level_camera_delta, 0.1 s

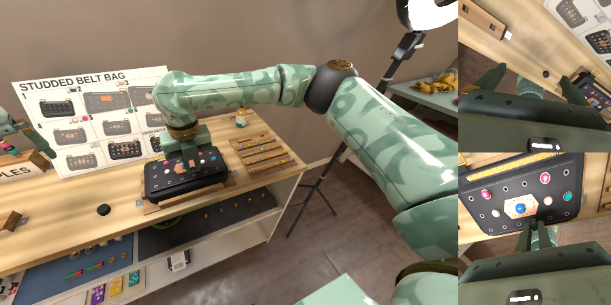R -102 348 299, 0 100 0, 93 0 36, 14. L -455 261 227, 0 100 0, 74 0 67, 110. Base. Camera 1282, 0 70 72, 100 0 0

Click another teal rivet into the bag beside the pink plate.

R500511500500500500493 L500500500 B500500500
